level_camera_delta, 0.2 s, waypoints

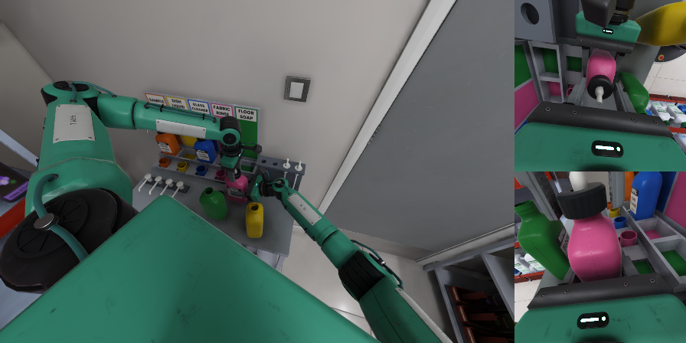R -92 651 460, -91 30 27, 29 1 96, 62. L -88 555 459, 0 100 0, -31 0 -95, 53. Base. Camera 739, 0 76 64, 100 0 0

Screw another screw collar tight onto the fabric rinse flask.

R500500500500500500496 L500500500500446500500 B500500500
